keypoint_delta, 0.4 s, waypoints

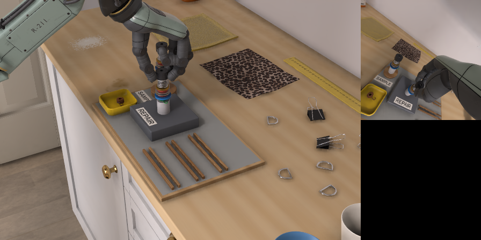R -50 551 986, 0 100 0, 92 0 39, 17, tips 20 37 149, 31 72 151, 8 74 150, -13 48 79. Camera 1582, -1 56 83, 100 2 0

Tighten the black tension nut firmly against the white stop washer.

R499500500516501507484501493t503529490i497485494m498485493r500500495
